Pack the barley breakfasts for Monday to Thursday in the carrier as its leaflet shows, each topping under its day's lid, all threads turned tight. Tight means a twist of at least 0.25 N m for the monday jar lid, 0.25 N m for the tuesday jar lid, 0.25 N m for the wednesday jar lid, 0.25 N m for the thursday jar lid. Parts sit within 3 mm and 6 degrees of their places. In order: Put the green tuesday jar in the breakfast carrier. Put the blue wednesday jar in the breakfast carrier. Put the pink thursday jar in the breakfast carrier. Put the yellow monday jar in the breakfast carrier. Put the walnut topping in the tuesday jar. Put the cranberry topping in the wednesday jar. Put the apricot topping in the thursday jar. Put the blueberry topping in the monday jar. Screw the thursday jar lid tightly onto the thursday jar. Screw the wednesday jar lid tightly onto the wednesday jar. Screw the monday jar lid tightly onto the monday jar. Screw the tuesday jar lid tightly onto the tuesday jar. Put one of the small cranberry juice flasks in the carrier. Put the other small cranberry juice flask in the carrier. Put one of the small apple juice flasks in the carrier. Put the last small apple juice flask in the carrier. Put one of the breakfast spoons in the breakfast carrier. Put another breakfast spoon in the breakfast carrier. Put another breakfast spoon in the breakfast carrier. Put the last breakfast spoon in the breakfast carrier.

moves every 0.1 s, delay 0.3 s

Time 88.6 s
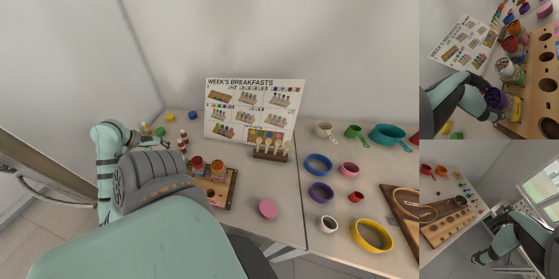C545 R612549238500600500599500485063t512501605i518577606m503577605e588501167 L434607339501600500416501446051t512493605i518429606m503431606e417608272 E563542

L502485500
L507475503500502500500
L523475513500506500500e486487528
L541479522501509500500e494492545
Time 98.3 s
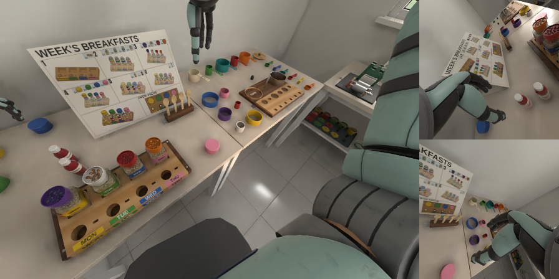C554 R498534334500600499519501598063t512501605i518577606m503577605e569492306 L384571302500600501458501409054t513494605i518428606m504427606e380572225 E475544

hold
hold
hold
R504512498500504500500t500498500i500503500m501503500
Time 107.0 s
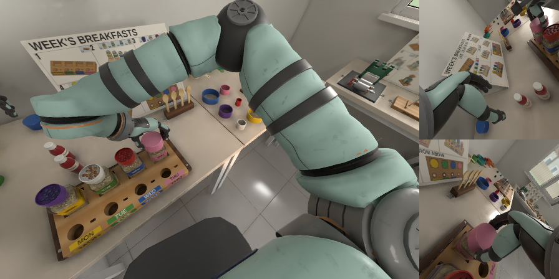C554 R466589307500600500582500557051t511506604i518571605m504570605e514522312 L385569301500600501458501409054t513494605i518428606m504427606e380571225 E475544

R502500500500547501500
R502500500500547500500e510522510
R501500500500546500500
R501500500500547501500
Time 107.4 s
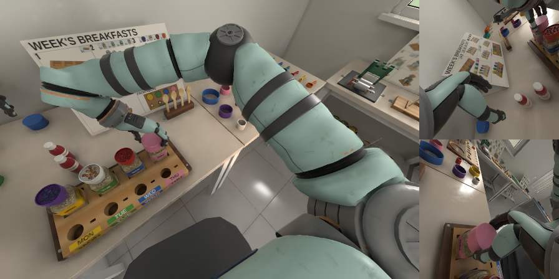C554 R466589307500600500599500489051t512507604i518571605m503570605e513530314 L385569301500600501458501409054t513494605i518428606m504427606e380571225 E475544

R502500501500547501500
R503500501499547501500
R502500500499547501500
R502500500500547500500e528547502
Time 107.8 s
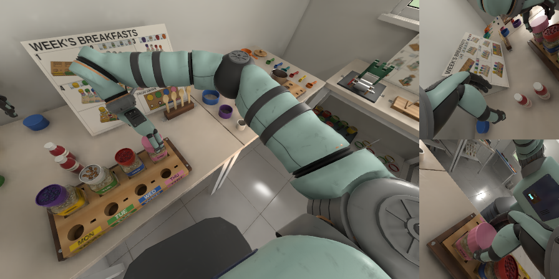C554 R466590307500600501567501426051t513507604i518571605m503570605e520542319 L385569301500600501458501409054t513494605i518428606m504427606e380571225 E475544

R503500500500547500500
R502500500499547501500
R502500501500547501500
R503500500500548501500e521538488
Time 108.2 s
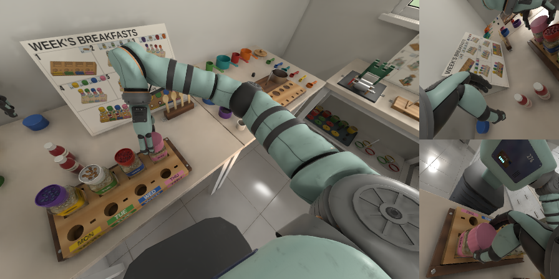C554 R466590307500600501502501400051t512507604i518571605m503570605e532561322 L385569301500600501458501409054t513494605i518428606m504427606e380571225 E475544

R502500500500547501500
R502500500500547501500
R502500500500547501500
R502500500499545501500e511511495
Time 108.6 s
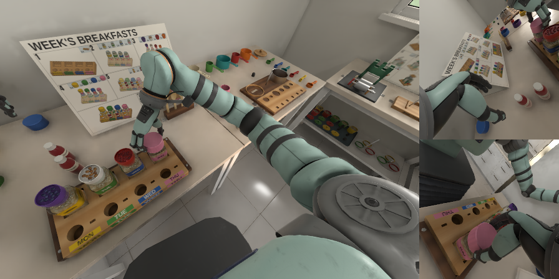C554 R466590307501600501443501418051t512507604i518572605m503570605e543578319 L385569301500600501458501409054t513494605i518428606m504427606e380571225 E475544

R502500499500536501500
R502499499500525500500
R502499499500514500500t502516499i500490500
R502499499501507501500
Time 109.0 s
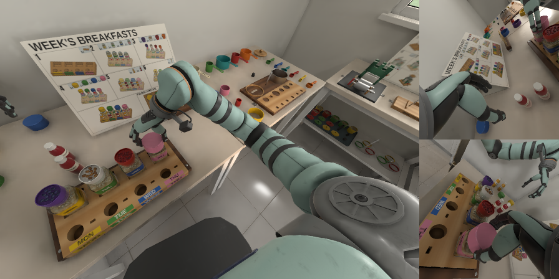C554 R466590307500600500401500484051t512507604i518572605m503570605e548587315 L385569301500600501458501409054t513494605i518428606m504427606e380571225 E475544

hold
R501499499500500500500
hold
hold
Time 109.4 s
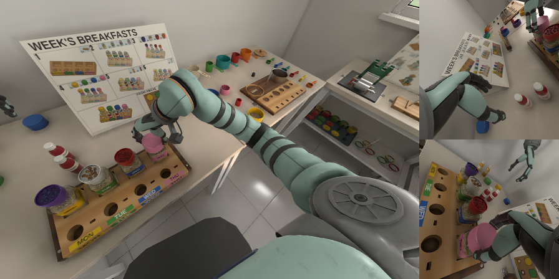C554 R466590307500600500400500509051t512507604i518572605m503570605e549587315 L385569301500600501458501409054t513494605i518428606m504427606e380571225 E475544

Rt502512500i499493500m500495500
Rt501504500i500498500m500498500
Rt500499500i500501500m500501500
R502500500t500499500i500501500m500501500
Rt500498500i500502500m500502500
Rt500498500i500502500m500502500
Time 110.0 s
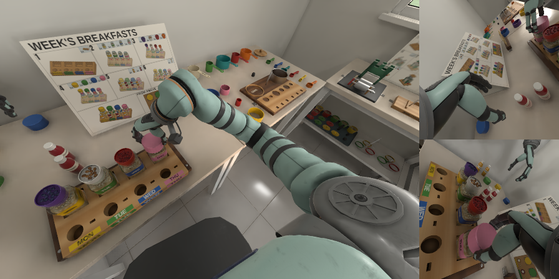C554 R466590307500600500400500510053t511506604i518572605m503571605e549587315 L385569301500600501458501409054t513494605i518428606m504427606e380571225 E475544

Rt500496500i500505500m500506500
R501498499t501496500i500504500m500505500
Ri500502500
Rt501499500
R501498500500499500500
